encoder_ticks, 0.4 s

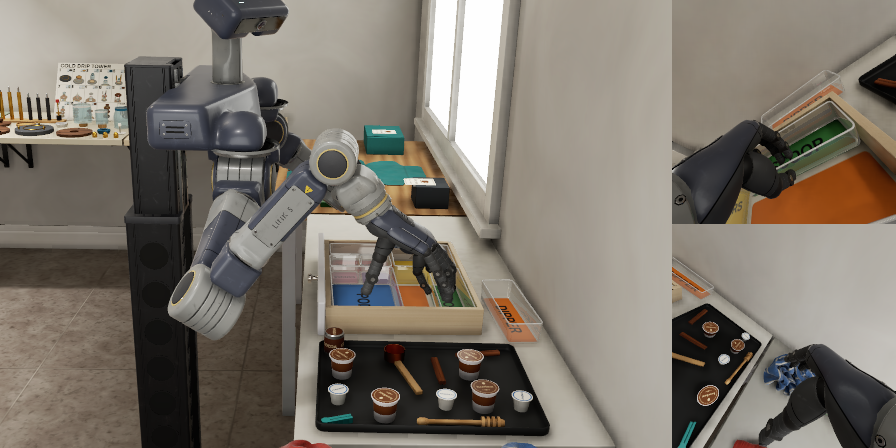R joints 94 70 -40 101 79 -104 -7, 350 -488 1069, 0 0 -100, 100 0 0, 96, tips 15 -12 123, 21 106 124, 4 106 125, -13 107 122, -28 104 102. L joints 31 51 -95 106 5 -84 80, 489 46 834, 18 -2 -98, -98 -8 -18, 15, tips 15 -32 124, 23 -62 126, 6 -62 125, -10 -40 66, -22 -39 59. Torso joints 540. Base. Camera 211 -1525 1531, 3 94 -33, 100 -2 2
3118,2842,1589,3198,2941,869,1967,96,15,-12,123,21,106,124,4,106,125,-13,107,122,-28,104,102,2403,2631,964,3250,2105,1094,2953,15,15,-32,124,23,-62,126,6,-62,125,-10,-40,66,-22,-39,59,540,0,0,2048

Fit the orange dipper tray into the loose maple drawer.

3118,2840,1587,3199,2940,870,1966,96,15,-12,123,21,106,124,4,106,125,-13,107,122,-28,104,102,2352,2700,1060,3273,2193,1025,2918,15,15,-32,124,24,-62,125,6,-62,125,-10,-40,66,-21,-39,59,541,0,0,2048
